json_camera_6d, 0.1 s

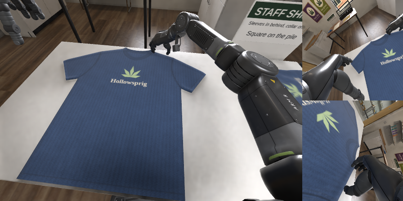R 54 -272 698, 8 23 97, -96 -24 13, 63, tips 15 9 124, 21 86 126, 4 87 125, -12 86 122, -28 88 109. L -282 -175 290, -3 57 82, 15 81 -56, 96, tips 15 12 123, 21 -106 124, 4 -106 125, -13 -107 122, -28 -104 102. Base. Head -9 46. Camera 451, 3 -57 -82
{"right": {"position": [0.054, -0.272, 0.698], "rotation": [-0.260, 0.943, -0.207, -0.963, -0.236, 0.134], "gripper": 0.063, "thumb": [0.015, 0.009, 0.124], "index": [0.021, 0.086, 0.126], "middle": [0.004, 0.087, 0.125], "ring": [-0.012, 0.086, 0.122], "little": [-0.028, 0.088, 0.109]}, "left": {"position": [-0.282, -0.175, 0.290], "rotation": [0.989, -0.108, 0.105, 0.149, 0.814, -0.561], "gripper": 0.096, "thumb": [0.015, 0.012, 0.123], "index": [0.021, -0.106, 0.124], "middle": [0.004, -0.106, 0.125], "ring": [-0.013, -0.107, 0.122], "little": [-0.028, -0.104, 0.102]}, "base": [0.000, 0.000, 0.000], "head": [-0.151, 0.798]}

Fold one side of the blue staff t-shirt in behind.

{"right": {"position": [0.054, -0.270, 0.702], "rotation": [-0.261, 0.943, -0.208, -0.962, -0.237, 0.134], "gripper": 0.039, "thumb": [0.016, 0.021, 0.123], "index": [0.021, 0.080, 0.125], "middle": [0.004, 0.085, 0.125], "ring": [-0.012, 0.086, 0.122], "little": [-0.028, 0.088, 0.109]}, "left": {"position": [-0.282, -0.174, 0.289], "rotation": [0.989, -0.108, 0.106, 0.148, 0.815, -0.560], "gripper": 0.096, "thumb": [0.015, 0.012, 0.123], "index": [0.021, -0.106, 0.124], "middle": [0.004, -0.106, 0.125], "ring": [-0.013, -0.107, 0.122], "little": [-0.028, -0.104, 0.102]}, "base": [0.000, 0.000, 0.000], "head": [-0.153, 0.798]}
